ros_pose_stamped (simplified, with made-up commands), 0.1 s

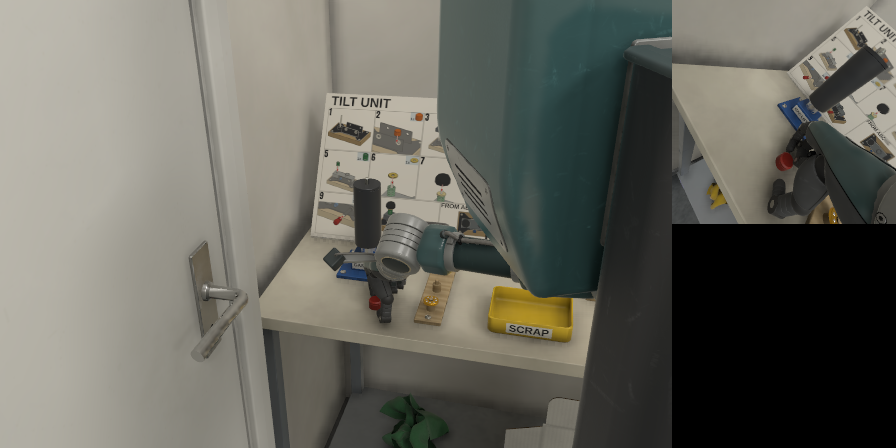R 538 82 -2, 6 1 -100, 100 0 6, 27, tips 16 17 107, 16 74 107, 6 44 72, -10 40 62, -21 39 57. Base. Camera -420 279 666, 88 -12 -46, -16 -99 -4
pose: {position: {x: 0.5378, y: 0.0817, z: -0.0023}, orientation: {x: 0.707, y: 0.706, z: 0.024, w: 0.020}}
gripper: {position: 0.0274}
thumb: {thumb_x: 0.0161, thumb_y: 0.0169, thumb_z: 0.1066}
index: {index_x: 0.0165, index_y: 0.0742, index_z: 0.1074}
middle: {middle_x: 0.0064, middle_y: 0.0442, middle_z: 0.0718}
ring: {ring_x: -0.0096, ring_y: 0.0400, ring_z: 0.0623}
little: {little_x: -0.0211, little_y: 0.0389, little_z: 0.0571}
base: {forward: 0.0000, left: 0.0000, turn_left: 0.000}

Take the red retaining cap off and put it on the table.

pose: {position: {x: 0.5375, y: 0.0814, z: 0.0073}, orientation: {x: 0.708, y: 0.706, z: 0.024, w: 0.021}}
gripper: {position: 0.0357}
thumb: {thumb_x: 0.0156, thumb_y: 0.0068, thumb_z: 0.1092}
index: {index_x: 0.0160, index_y: 0.0801, index_z: 0.1104}
middle: {middle_x: 0.0064, middle_y: 0.0440, middle_z: 0.0734}
ring: {ring_x: -0.0097, ring_y: 0.0392, ring_z: 0.0640}
little: {little_x: -0.0206, little_y: 0.0390, little_z: 0.0584}
base: {forward: -0.0002, left: -0.0001, turn_left: 0.000}
